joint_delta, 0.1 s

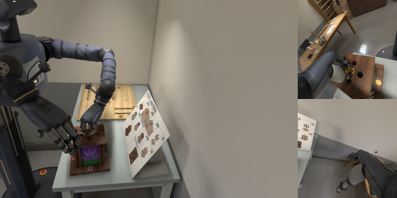R joints 95 95 -63 126 82 -90 45, 400 -421 417, 0 0 -100, 97 -26 0, 96, tips 15 -12 123, 21 106 124, 4 106 125, -13 107 122, -28 104 102. L joints 87 11 -99 93 115 -54 -49, 390 -110 196, -3 1 -100, 49 87 0, 12, tips 15 -33 125, 23 -59 125, 6 -59 125, -10 -42 59, -22 -40 54. Torso joints 763. Base. Camera 614 -836 817, 5 87 -50, 99 1 11

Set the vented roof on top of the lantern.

Rt500500500 L498500500498499500498488t500495499i500501499m500503499r500500500l500500501 B500500500
